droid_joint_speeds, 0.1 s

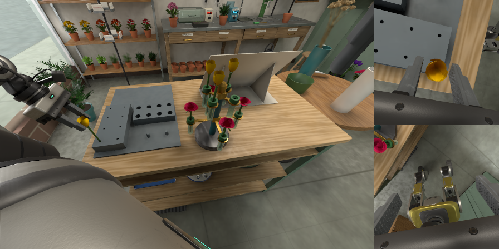R joints 144 30 -104 101 -42 97 -112, 327 -96 423, 0 0 -100, 0 -100 0, 110. L joints 108 132 -100 114 -76 88 -66, 199 495 157, 27 -32 -91, -77 -64 0, 40. Torso joints 474. Base. Head 30 48. Camera 108 39 485, 58 33 -74, 50 -87 0

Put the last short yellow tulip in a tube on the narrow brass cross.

[0.00, 0.00, 0.00, 0.00, 0.00, 0.00, 0.00, 0.00, 0.00, -0.02, -0.05, 0.00, -0.02, -0.06, 0.01, 0.66, 0.000, 0.000, 0.000, 0.00, 0.00, 0.00]
